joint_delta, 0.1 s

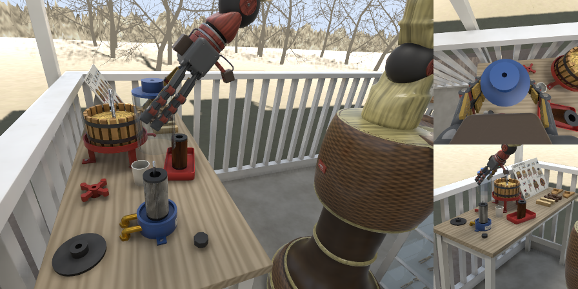R joints -20 12 34 85 -3 8 3, 746 264 322, 61 22 -76, 33 -94 0, 84. Torso joints 262. Camera 609 736 492, -1 -89 -45, -100 -2 6

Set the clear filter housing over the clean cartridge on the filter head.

R494514504488487489517490
